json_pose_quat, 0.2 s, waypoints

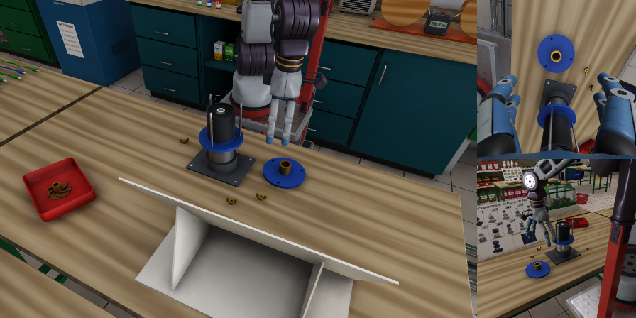R 631 207 176, 1 -1 -100, 96 28 0, 126, tips 18 -71 147, 18 73 147, -18 72 147, -18 -72 147. Base. Camera 1255 375 611, -68 -30 -66, -43 90 3
{"arm": {"position": [0.631, 0.207, 0.176], "rotation": [0.005, 0.602, 0.798, -0.002], "gripper": 0.126, "thumb": [0.018, -0.071, 0.147], "index": [0.018, 0.073, 0.147], "middle": [-0.018, 0.072, 0.147], "ring": [-0.018, -0.072, 0.147]}, "base": [0.000, 0.000, 0.000]}

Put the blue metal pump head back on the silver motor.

{"arm": {"position": [0.625, 0.231, 0.118], "rotation": [0.001, 0.567, 0.824, 0.002], "thumb": [0.018, -0.074, 0.147], "index": [0.018, 0.074, 0.147], "middle": [-0.018, 0.074, 0.147], "ring": [-0.018, -0.074, 0.147]}}
